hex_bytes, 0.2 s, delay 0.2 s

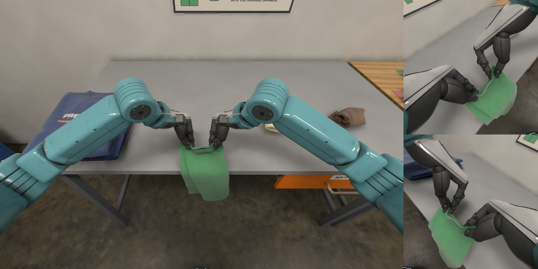R 38 409 319, -25 93 -26, -28 19 94, 0, tips 12 42 124, 22 52 126, 5 60 122. L -39 409 320, 25 93 -26, -28 -19 -94, 0, tips 13 -43 125, 22 -53 126, 4 -61 122. Base. Head 0 49. Camera 1307, 0 75 66, 100 0 0

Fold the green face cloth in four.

7C58E07EB8157E982AFFF8008008008008008008008008007C77227E97CB80C7C0FFF800800800800800800800800800800800800800800
